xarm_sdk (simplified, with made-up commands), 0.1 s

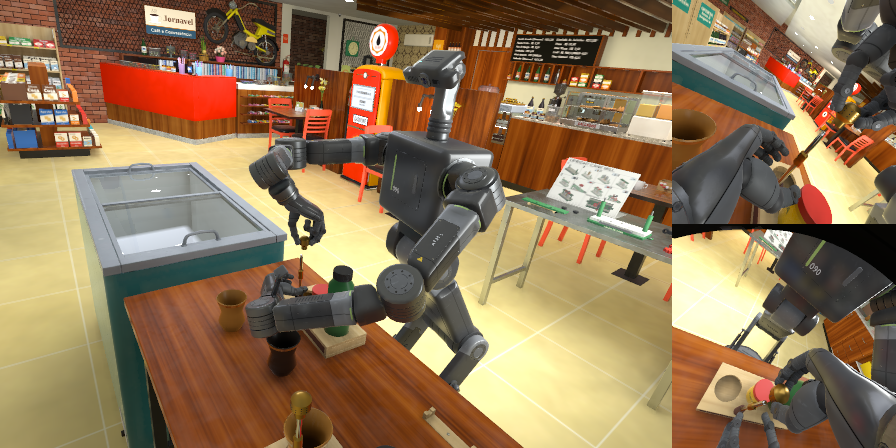R 371 16 260, -1 0 -100, -100 6 1, 20, tips 15 28 124, 25 63 126, 6 63 125, -11 43 56, -22 42 51. L 394 31 136, -87 -39 -31, -40 92 -5, 44, tips 15 -18 125, 21 -77 125, 4 -77 125, -13 -77 122, -28 -79 109. Base. Camera 705 893 703, -40 -83 -38, -91 39 10
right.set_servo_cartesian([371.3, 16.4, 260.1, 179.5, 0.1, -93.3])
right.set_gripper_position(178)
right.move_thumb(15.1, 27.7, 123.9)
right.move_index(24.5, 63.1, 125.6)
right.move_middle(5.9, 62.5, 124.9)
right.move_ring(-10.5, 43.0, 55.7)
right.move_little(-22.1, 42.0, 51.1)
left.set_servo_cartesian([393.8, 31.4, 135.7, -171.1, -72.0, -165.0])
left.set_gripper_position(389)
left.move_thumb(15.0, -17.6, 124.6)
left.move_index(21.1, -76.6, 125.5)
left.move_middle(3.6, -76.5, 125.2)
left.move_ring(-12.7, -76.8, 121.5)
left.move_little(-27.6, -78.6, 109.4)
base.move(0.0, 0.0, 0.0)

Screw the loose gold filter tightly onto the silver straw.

right.set_servo_cartesian([371.3, 16.4, 260.2, 179.5, 0.1, -93.3])
right.set_gripper_position(50)
right.move_thumb(17.9, 51.0, 116.0)
right.move_index(21.9, 49.9, 121.2)
right.move_middle(5.9, 53.7, 121.1)
right.move_ring(-10.7, 43.3, 55.5)
right.move_little(-21.7, 41.9, 51.0)
left.set_servo_cartesian([385.4, 27.2, 135.6, -171.4, -72.0, -164.8])
left.set_gripper_position(384)
left.move_thumb(14.9, -17.7, 124.6)
left.move_index(21.1, -76.0, 125.4)
left.move_ring(-12.7, -76.6, 121.5)
left.move_little(-27.3, -78.2, 109.4)
base.move(0.0, -0.1, 0.0)
